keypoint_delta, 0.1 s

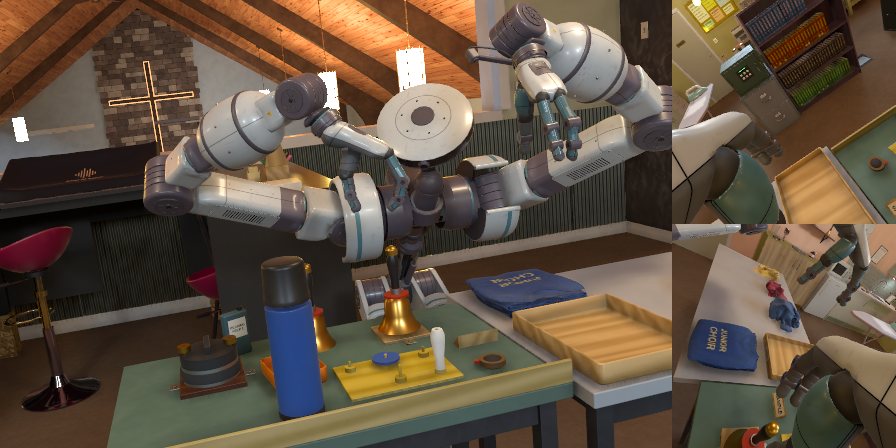R 51 215 1285, 0 100 0, 96 0 -27, 55, tips 21 20 153, 34 95 154, 9 96 155. L 368 139 1212, 0 100 0, -19 0 98, 119, tips 21 14 152, 30 -130 154, 6 -130 154. Base. Camera 483, -2 19 98, 99 11 0

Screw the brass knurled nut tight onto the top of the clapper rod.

done
